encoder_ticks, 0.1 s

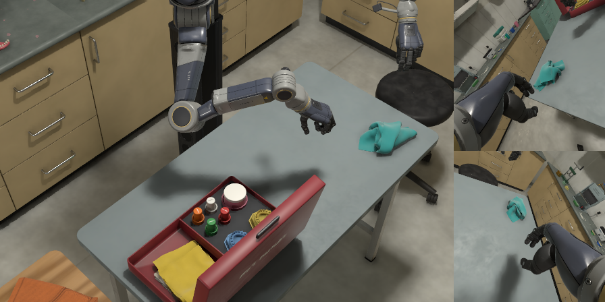R joints 47 46 -71 102 54 -76 -12, 478 -98 978, 0 0 -100, 64 77 0, 33, tips 14 23 124, 24 71 126, 6 71 125, -10 40 66, -21 39 60. L joints 77 59 -75 81 91 -68 -53, 506 349 973, 10 -10 -99, -70 70 -14, 30, tips 15 -24 124, 24 -69 126, 7 -69 126, -10 -40 66, -21 -39 60. Torso joints 654. Base. Camera 1168 -1267 2353, -45 50 -74, 74 67 0
2582,2566,1244,3208,2665,1187,1915,33,14,23,124,24,71,126,6,71,125,-10,40,66,-21,39,60,2925,2714,1191,2966,3080,1279,1450,30,15,-24,124,24,-69,126,7,-69,126,-10,-40,66,-21,-39,60,654,0,0,2048

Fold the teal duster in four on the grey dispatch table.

2522,2575,1248,3155,2674,1216,1890,33,15,23,124,24,70,126,6,71,125,-10,40,66,-21,39,59,2924,2714,1191,2964,3080,1279,1450,30,15,-25,124,23,-69,125,7,-69,126,-10,-41,66,-21,-39,60,654,0,0,2048
